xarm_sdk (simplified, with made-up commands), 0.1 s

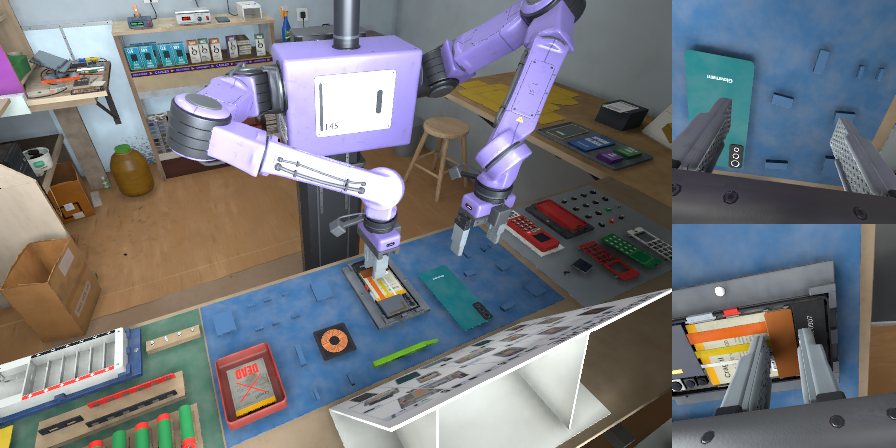R 425 -46 32, 0 0 -100, -99 -14 0, 27. L 467 166 90, 0 0 -100, -12 99 0, 88. Base. Camera 954 -294 618, -75 22 -62, 28 96 0
right.set_servo_cartesian([424.8, -46.1, 32.2, 179.8, 0.1, -82.1])
right.set_gripper_position(244)
left.set_servo_cartesian([467.1, 166.4, 90.4, -180.0, 0.2, -172.9])
left.set_gripper_position(797)
base.move(0.0, 0.0, 0.0)

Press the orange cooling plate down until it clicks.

right.set_servo_cartesian([425.0, -46.0, 35.6, 179.8, 0.1, -82.1])
base.move(0.1, 0.0, 0.0)
